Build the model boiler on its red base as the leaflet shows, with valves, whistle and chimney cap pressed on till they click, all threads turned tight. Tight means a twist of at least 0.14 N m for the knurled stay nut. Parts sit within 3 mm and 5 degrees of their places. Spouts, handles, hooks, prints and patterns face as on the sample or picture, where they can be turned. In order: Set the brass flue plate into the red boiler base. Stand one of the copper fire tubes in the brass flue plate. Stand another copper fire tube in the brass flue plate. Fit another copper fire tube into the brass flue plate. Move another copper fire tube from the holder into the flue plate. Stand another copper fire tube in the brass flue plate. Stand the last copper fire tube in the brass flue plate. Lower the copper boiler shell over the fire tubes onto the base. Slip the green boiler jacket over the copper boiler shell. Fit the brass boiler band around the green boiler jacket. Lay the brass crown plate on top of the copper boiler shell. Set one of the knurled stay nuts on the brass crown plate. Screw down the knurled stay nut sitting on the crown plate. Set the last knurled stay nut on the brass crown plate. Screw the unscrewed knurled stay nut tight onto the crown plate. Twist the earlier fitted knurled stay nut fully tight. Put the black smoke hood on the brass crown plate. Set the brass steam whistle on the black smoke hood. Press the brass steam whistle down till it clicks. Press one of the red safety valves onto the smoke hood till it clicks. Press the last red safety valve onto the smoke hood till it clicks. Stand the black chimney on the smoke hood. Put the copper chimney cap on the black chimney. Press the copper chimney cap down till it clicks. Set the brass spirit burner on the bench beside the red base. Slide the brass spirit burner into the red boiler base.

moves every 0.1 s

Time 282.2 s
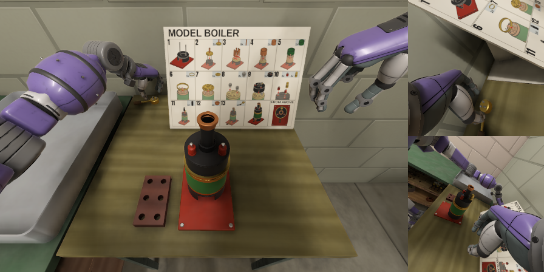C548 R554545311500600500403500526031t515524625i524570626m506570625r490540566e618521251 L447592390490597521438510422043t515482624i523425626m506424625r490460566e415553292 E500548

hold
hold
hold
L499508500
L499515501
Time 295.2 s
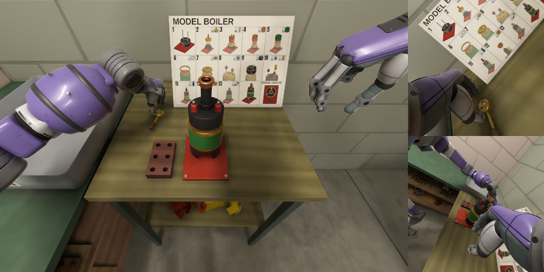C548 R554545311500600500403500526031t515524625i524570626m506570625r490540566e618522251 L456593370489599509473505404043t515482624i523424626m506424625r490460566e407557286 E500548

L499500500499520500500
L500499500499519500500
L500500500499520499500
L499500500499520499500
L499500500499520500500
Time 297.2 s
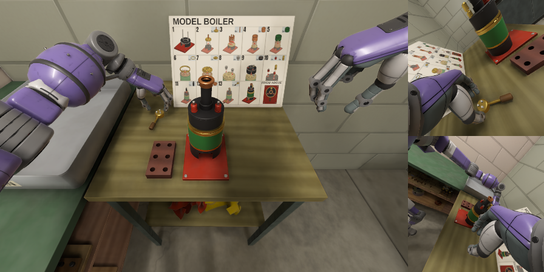C548 R554545311500600500403500526031t515524625i524570626m506570625r490540566e618522251 L455593369500600510400501493043t515482624i523424626m506424625r490460566e419550295 E500548

hold
L501507501
L502513502
L502517501
L501514501
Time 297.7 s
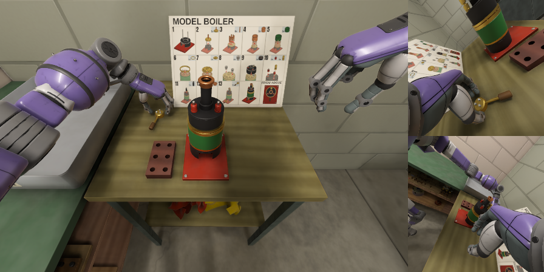C548 R554545311500600500403500526031t515524625i524570626m506570625r490540566e618521251 L456598370500600510400501493043t515482624i523424626m506424625r490460566e420551295 E500548

L500509500
Lt500497500i500505500m500503500
L500500500500500501500t500494500i500507500m500505500
L500500500500501501500i500507500m500505500
Lt500496500i500507500m500505500
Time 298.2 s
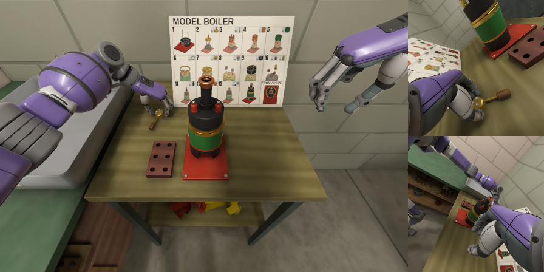C548 R554545311500600500403500526031t515524625i524570626m506570625r490540566e618522251 L456599370499600510400500494031t515477624i523432626m506429625r490460566e421552295 E500548

Lt500496500i500507499m500505500
Lt500496500m500505500
Lt500501500i500501499m500505500
Lm500505500
Lt501494499i500503499m500501499
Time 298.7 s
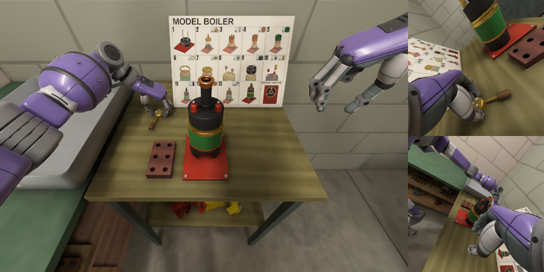C548 R554545311500600500403500526031t515524625i524570626m506570625r490540566e618522251 L456599370499599510400500494028t515478625i524435625m506436626r490460566e421552295 E500548

Lt501486497i499506499m500503498r500500498
Lt501484497i499507499m500504498r500500497
Lm500505498r500500497
Lt501487497i499508498r500500497
L500499499r500500497
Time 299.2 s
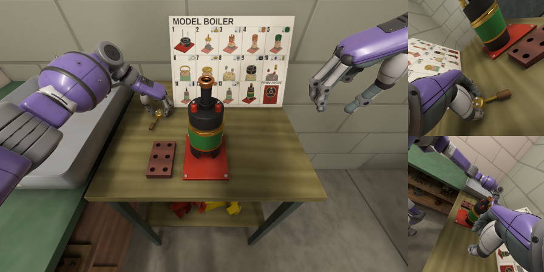C548 R554545311500600500403500526031t515524625i524570626m506570625r490540566e618522251 L456599370499600510400500494025t515475624i524435626m506435625r490460562e421552295 E500548

L500494496r500500497e491498497
L500488491e484498494
L501484480t502486497r500499497
L504485467
L509488457t502485496i499509497m500506497r500499498
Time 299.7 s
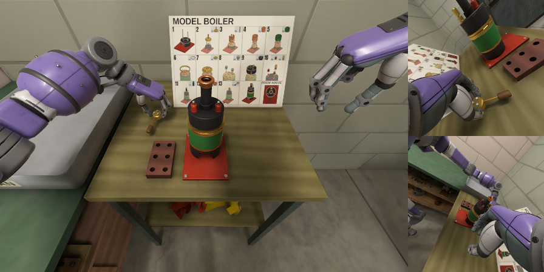C548 R554545311500600500403500526031t515524625i524570626m506570625r490540566e618521251 L457593360499599510400499494025t515475625i524435626m506435625r490459557e411553290 E500548

L514490450500499499500t502483495i498510497m500507497r500499499
L518492447500497499500t502482495r500499499e466506471
L519493447499495499500r500499499
L520493447499494500500
L520493448499493500500
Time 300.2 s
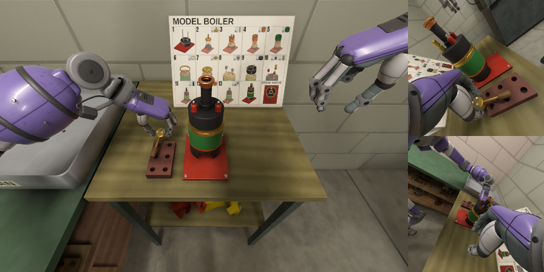C548 R554545311500600500403500526031t515524625i524570626m506570625r490540566e618522251 L466589333498599511401500487024t515475624i524435626m506435625r490457556e395556276 E500548

L520492448499493499500
L521493449499494499500
L523494451499494499500
L526495453500494500500
L531497464500496500500e509503509
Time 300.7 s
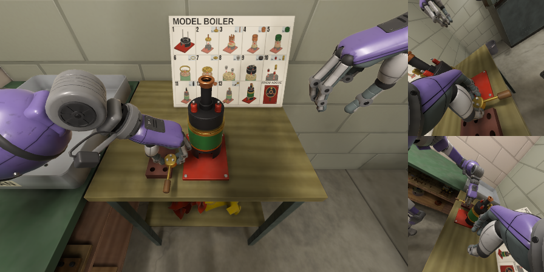C548 R554545311500600500403500526031t515524625i524570626m506570625r490540566e618521251 L478586308497599511403500476024t515475624i524435626m506435625r490457556e390556270 E500548

L536500479499497500500
L540504495
L540508507
L533512511
L524515509
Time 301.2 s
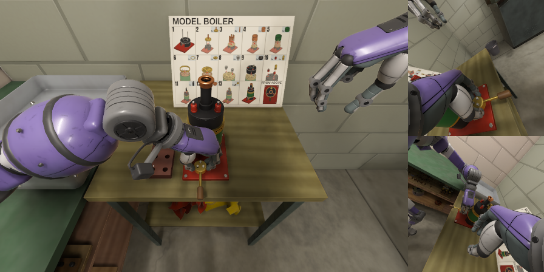C548 R554545311500600500403500526031t515524625i524570626m506570625r490540566e618521251 L496590308497600509404499474024t515475624i524435626m506435625r490457556e403562281 E500548

L513515505
L506513502
L501507501
hold
hold
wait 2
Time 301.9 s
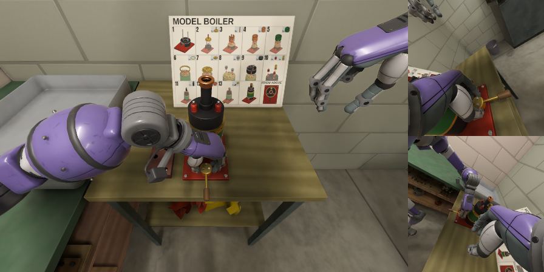C548 R554545311500600500403500526031t515524625i524570626m506570625r490540566e618521251 L498595309497600510403500474024t515475624i524435626m506435625r490457556e407565281 E500548

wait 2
L500500500498500498500
L499500500495501496500
L498501500494501496500
L499502500
L500504500
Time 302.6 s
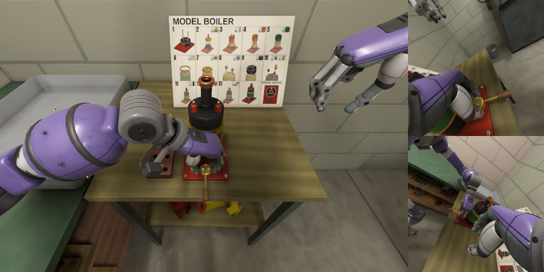C548 R554545311500600500403500526031t515524625i524570626m506570625r490540566e618522251 L498595309502600503403502475024t515475624i524435626m506435625r490457556e405565280 E500548

L501505500
L500504500t501482495i499511496m499506498
L500502500
hold
hold
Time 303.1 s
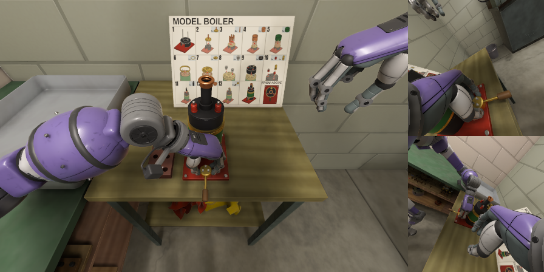C548 R554545311500600500403500526031t515524625i524570626m506570625r490540566e618521251 L498597309502600504403502475024t514474624i524436625m506435625r490457556e405566280 E500548

L500500500t501491498i499505499m500503499
Lt501500500i499500500m501500500
Lt500501500i500499500m500499500
Lt500501500i500499500m500499500
Lt500502500i500498500m500498500
